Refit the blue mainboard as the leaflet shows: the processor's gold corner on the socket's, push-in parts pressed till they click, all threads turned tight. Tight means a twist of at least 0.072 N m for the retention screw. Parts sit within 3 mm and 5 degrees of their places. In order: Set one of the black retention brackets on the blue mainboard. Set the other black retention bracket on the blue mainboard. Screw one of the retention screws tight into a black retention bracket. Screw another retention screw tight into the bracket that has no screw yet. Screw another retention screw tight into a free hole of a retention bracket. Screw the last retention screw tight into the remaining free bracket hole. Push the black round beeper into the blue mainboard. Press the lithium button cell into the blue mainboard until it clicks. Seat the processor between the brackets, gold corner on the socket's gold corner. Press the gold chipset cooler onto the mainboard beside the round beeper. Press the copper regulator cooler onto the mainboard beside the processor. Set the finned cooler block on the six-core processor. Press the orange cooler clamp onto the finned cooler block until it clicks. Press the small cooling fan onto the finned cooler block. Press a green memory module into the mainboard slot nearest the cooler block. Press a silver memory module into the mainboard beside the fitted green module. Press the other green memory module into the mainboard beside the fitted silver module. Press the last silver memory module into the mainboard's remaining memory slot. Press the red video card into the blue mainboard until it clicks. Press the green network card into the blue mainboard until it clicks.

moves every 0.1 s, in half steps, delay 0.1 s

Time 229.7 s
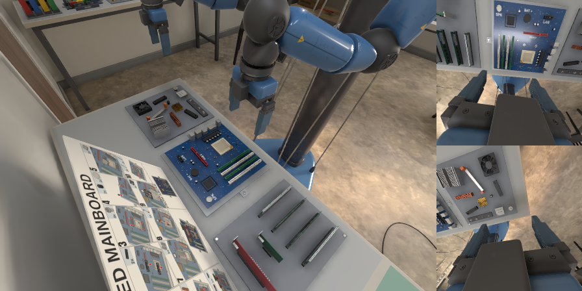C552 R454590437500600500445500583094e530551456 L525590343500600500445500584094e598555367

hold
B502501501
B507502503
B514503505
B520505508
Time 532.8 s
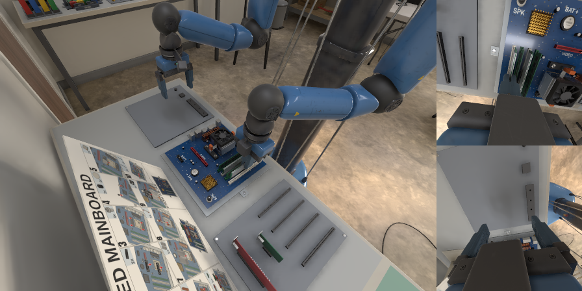C552 R472612400500600500579500562094e540575436 L530627332497600498438500578002e609575353

hold
L500502500
hold
hold
hold
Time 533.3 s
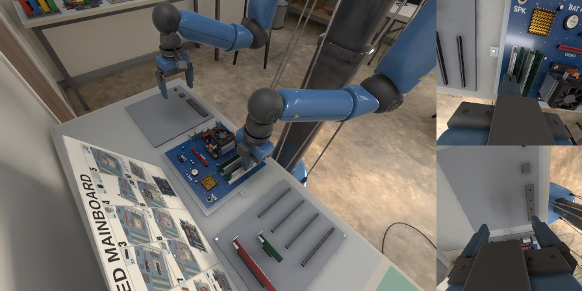C552 R472612400500600500579500562094e540575436 L530628332497600498438500578002e609575353

L500504500
L499510498
L499512498
L500510500
L502504504
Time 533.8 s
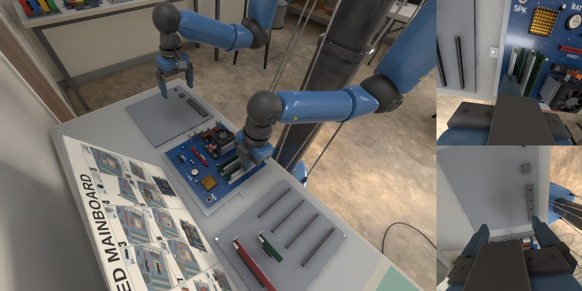C552 R472612400500600500579500562094e540575436 L530630331497600498438500578002e609575353

L504500505
L503502503502500499500
L501504502503500497500
L500502500505500496500
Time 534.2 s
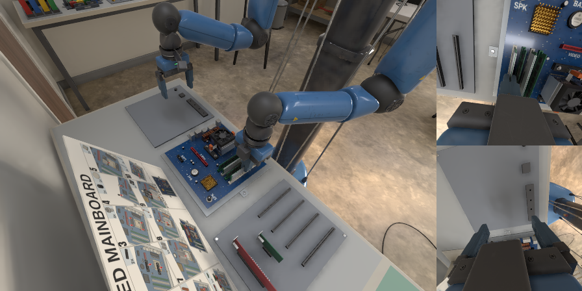C552 R472612400500600500579500562094e540575436 L530631332497600498438500579002e609575353

L500504500505500496500
L500510500
L500514500
L502522499
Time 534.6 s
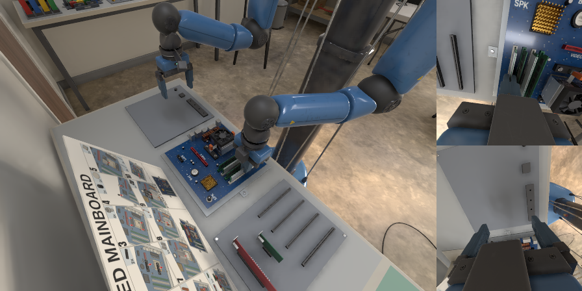C552 R472611400500600500579501562094e540575436 L530632332500600500438500579002e607575353

L502530499
L502536499
L502540499
hold
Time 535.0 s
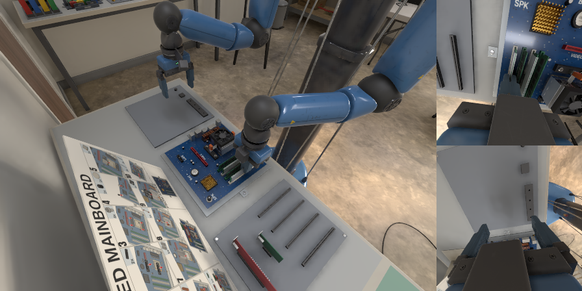C552 R472611401499600499579501562094e540575436 L530632332499600500438500579002e607575352

hold
hold
L502526499
L500512500
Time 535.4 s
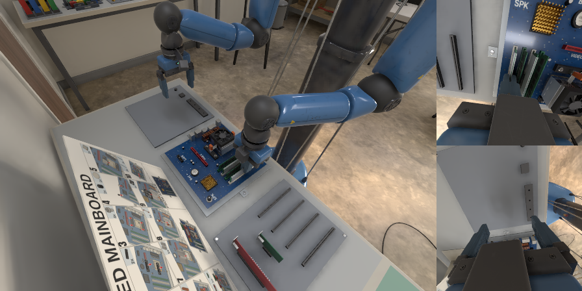C552 R472611401499600499579501562094e540575436 L530632332499600500438500579002e607575352

L500504500
L500496500
hold
L498494501
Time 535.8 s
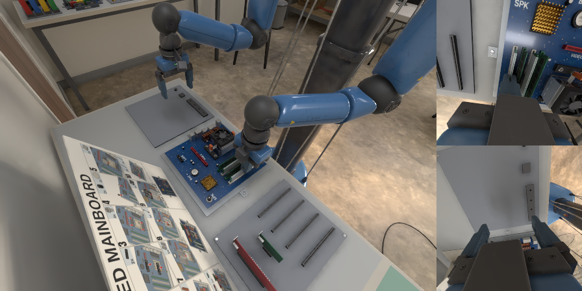C552 R471612400500600500579500562094e540575436 L530632332500600500438500579002e608575353

hold
hold
L500500500500500500500
hold
hold
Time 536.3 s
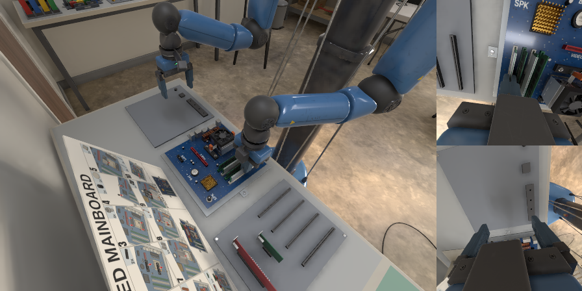C552 R472611400500600500579500562094e540575436 L530632332500600500438500579002e607575353

hold
L500500500500500500510
L500500500500500500507
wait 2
L500498500
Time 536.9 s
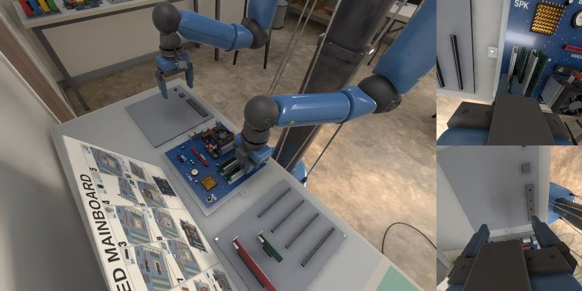C552 R472612400500600500579500562094e540575436 L530632332500600500438500579012e607575353

L500476500
L500450500
L500434491
L500432480
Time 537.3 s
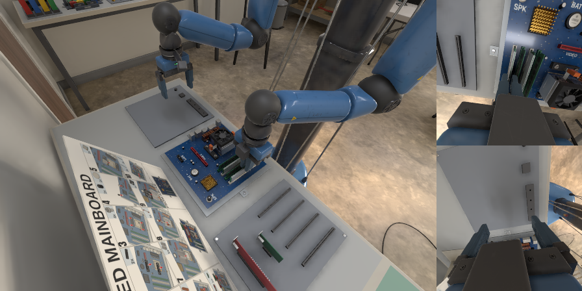C552 R472612400500600500579500562094e540575436 L530625331500600500438500579008e607575352

L500448471500510500500
L499472468500524500505
L499488463500534500500
L500494461499536498500
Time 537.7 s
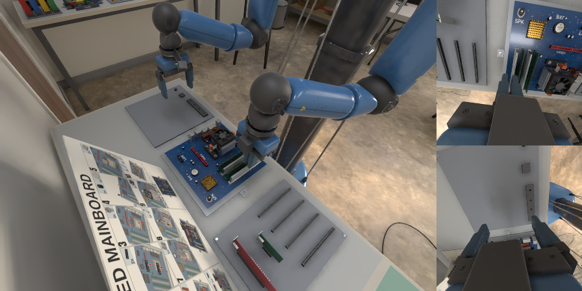C552 R472612400500600500579500562094e540575436 L530615326499600500445499584008e604575351

L500498456499536498500
L498498451500538500500
L498500446500538500500
L498500446498538501500
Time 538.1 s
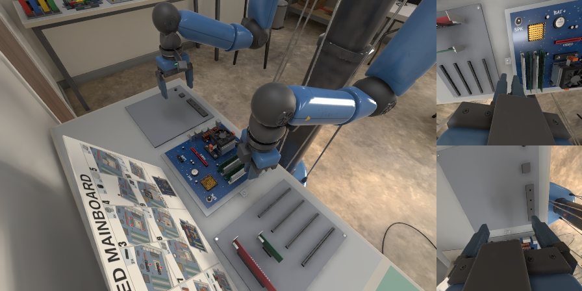C552 R472612400500600500579500562094e540575436 L530615316500600501471499596013e601574348

L498500446498538501500
L498500446500536500500
L500500445500536500500
L501500447498538501500
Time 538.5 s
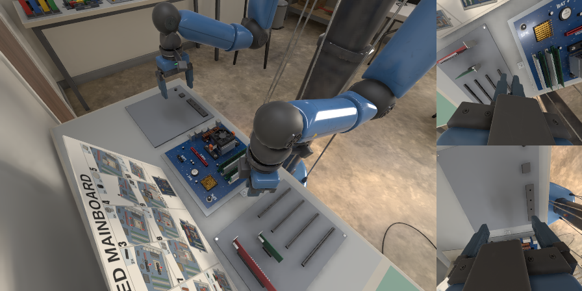C552 R472612400500600500579500562094e540575436 L529615303500600501502499600013e595573343

L499498448497538499500
L498498446499536498500
L498500446500536500500
L498500446498538501500
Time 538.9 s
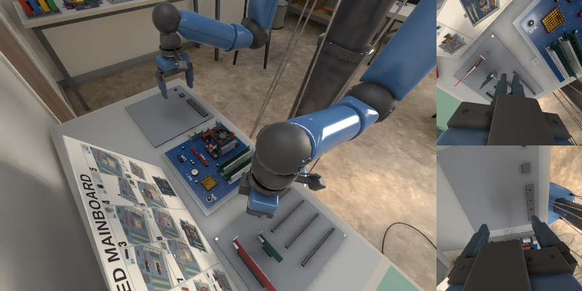C552 R472612400500600500579500562094e540575436 L529615292500600500527500596013e592571339

L500498445498538501500
L501498447500538500500
L499500448500536500500
L499500448500536500500
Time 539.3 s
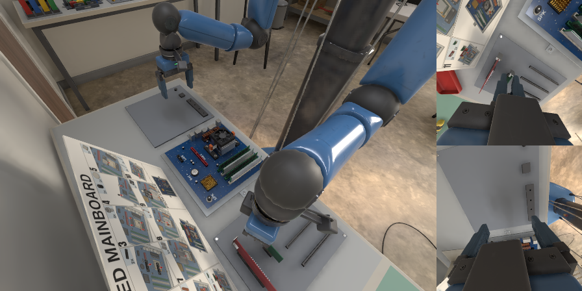C552 R472612400500600500579500562094e540575436 L529615279500600500557500582013e587568330

L499500452500538500500
L498500457498536501500
L499508468498524501500
L501520478500512500500
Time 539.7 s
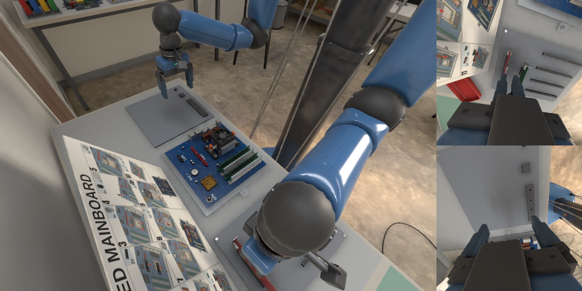C552 R472612400500600500579500562094e540575436 L528615269500600500576500565013e584565325

L501524487
L500522496
L500514500
hold
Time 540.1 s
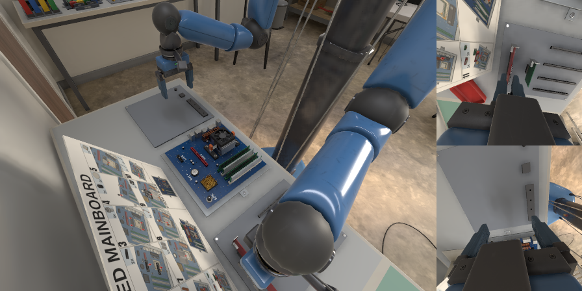C552 R472612400500600500579500562094e540575436 L528620266500600501578500562013e584565324

hold
hold
hold
L499514503
L499530503
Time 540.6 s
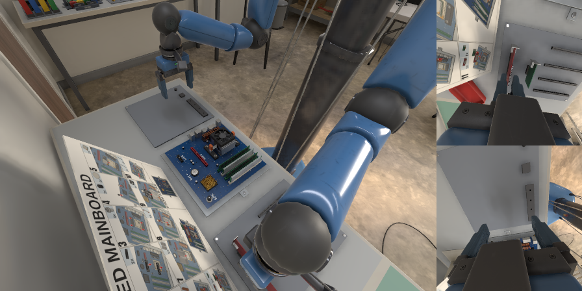C552 R472612400500600500579500562094e540575436 L528620266500600500578500562013e584565324

L501530502498502501500
L500522500
L500512500500500500500
hold
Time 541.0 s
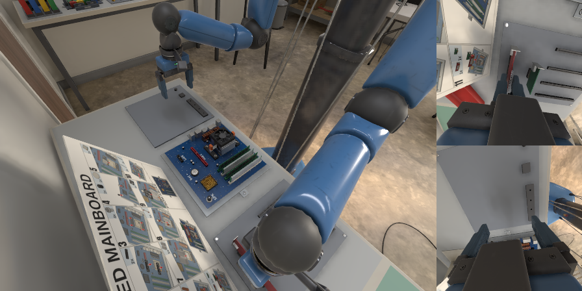C552 R472612400500600500579500562094e540575436 L528627267500600500579501562013e584565324

hold
L501500502500500500487
hold
L500498500
hold
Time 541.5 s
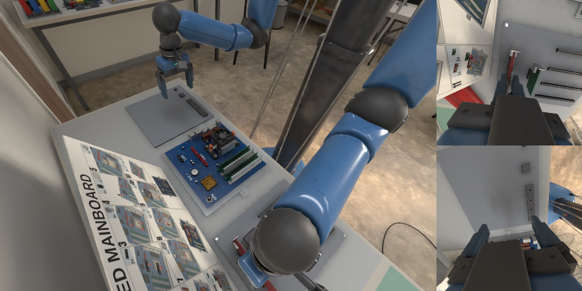C552 R472612400500600500579500562094e540575436 L528627267500600500579500562005e584565324

hold
hold
hold
hold
L501480502
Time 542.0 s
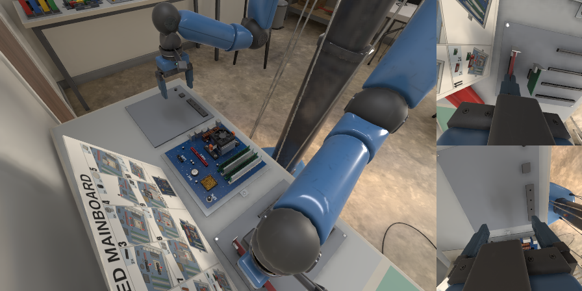C552 R471612400500600500579500562094e540575436 L528627266499600500579501562001e584565324

L502460504
L495444513
L488440527
L476454550
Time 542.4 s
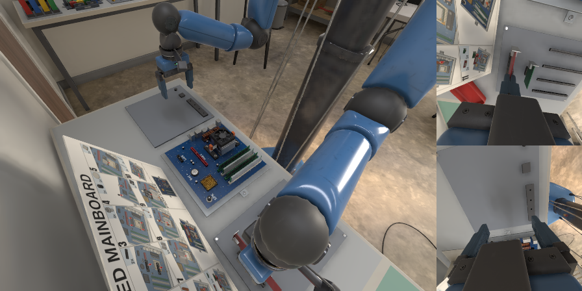C552 R472612400500600500579500562094e540575436 L527616270499600500579501562001e584566326

L468474571
L463490584503500501500
L459498590
L458500593503500501500
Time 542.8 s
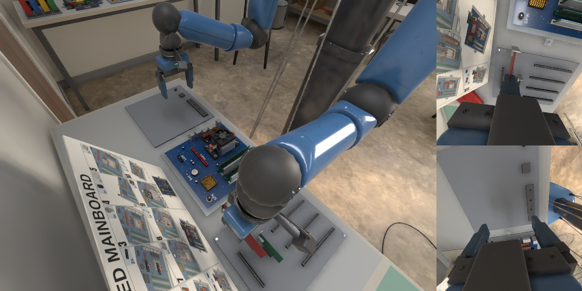C552 R472612400500600500579500562094e540575436 L520613285499600501579500562001e584567331

L458500593
L458498593503500501500
L460500592
L460500592503500501500
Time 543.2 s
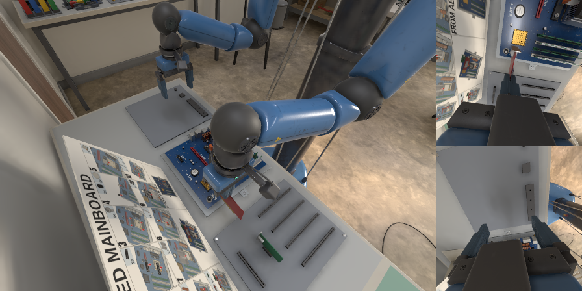C552 R472612400500600500579500562094e540575436 L511613305499600502579500562001e582568338

L458500593503500503500
L457498591
L458498593
L459500590503500501500
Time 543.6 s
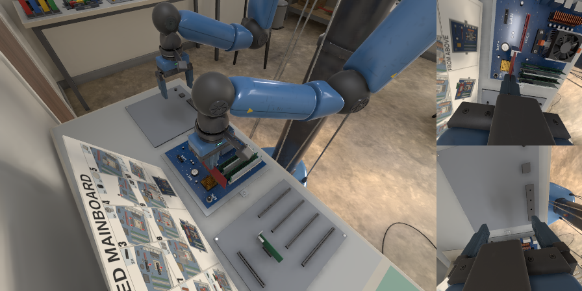C552 R472612400500600500579500562094e540575436 L500613328498600503579500562001e578568346

L461500585
L470504570
L479512551501500502500
L488518527
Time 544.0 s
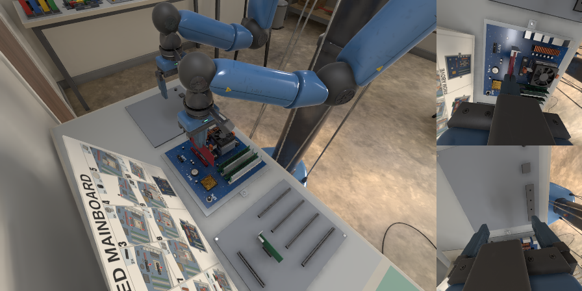C552 R471612400500600500579500562094e540575436 L493615344497600504578500562001e574566350

L495520509
L500518500
L501514497
L502508499
